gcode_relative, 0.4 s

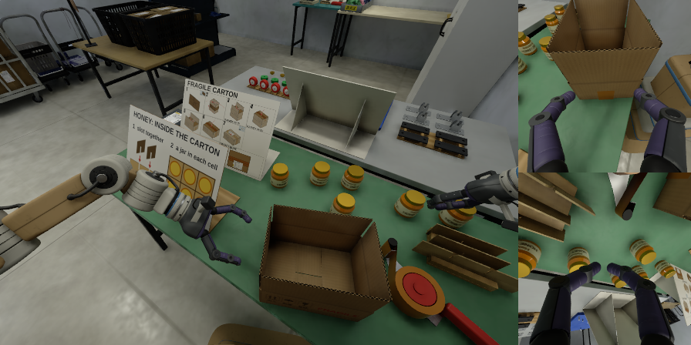R 484 -392 167, 26 31 -91, -18 95 27, 8, tips 0 -14 145, 0 11 145. L 327 92 150, -3 -82 -57, -100 4 0, 90, tips 0 53 146, 0 -53 146. Base. Camera 100 12 626, 68 11 -72, 16 -99 0

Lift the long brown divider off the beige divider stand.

T1 G91 G1 X-24.5 Y-31.6 Z-15.1 A-11.6 B1.0 C25.6 S13.6
